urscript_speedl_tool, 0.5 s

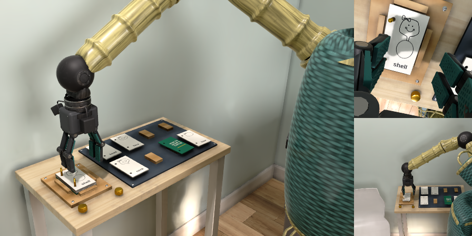R -235 481 814, -1 100 0, 71 1 71, 70. Camera 551, 1 40 92, 100 -3 0

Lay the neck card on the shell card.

speedl(in_tool([-0.057, 0.191, 0.019, 0.00, 0.00, -0.05]), a=5)
rq_move(95)
